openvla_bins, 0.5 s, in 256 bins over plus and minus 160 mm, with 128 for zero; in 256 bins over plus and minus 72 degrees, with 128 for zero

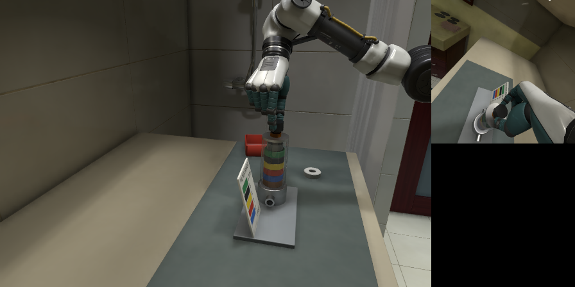R 129 -45 671, 11 95 30, -50 31 -81, 14, tips 15 26 124, 15 66 126, 7 45 62, -10 42 56, -22 42 51. Base. Camera 410, -1 -93 -37

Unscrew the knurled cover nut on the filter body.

128 126 128 129 154 137 40 127 118 130 127 139 130 128 128 128 128 128 128 128 128 128 128 128 128
